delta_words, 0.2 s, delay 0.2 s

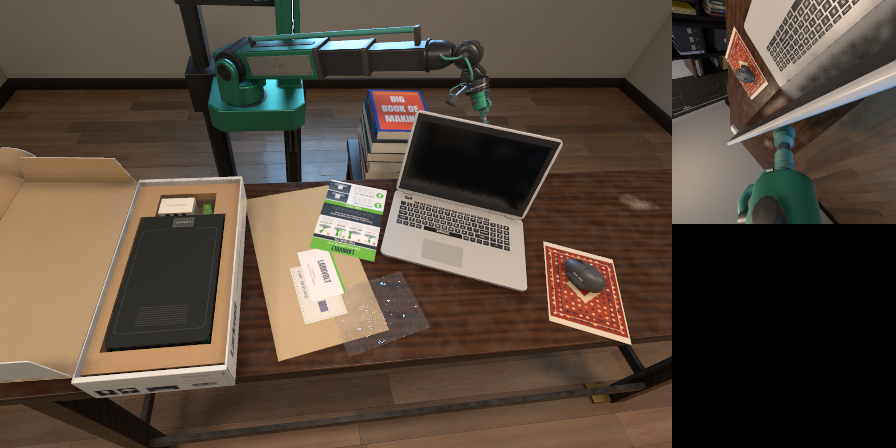R 444 569 833, 41 77 -49, -59 63 51, 40. Camera 812, 5 77 64, 100 -6 0

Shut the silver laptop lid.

R left 18 up 8 near 64 cw 4
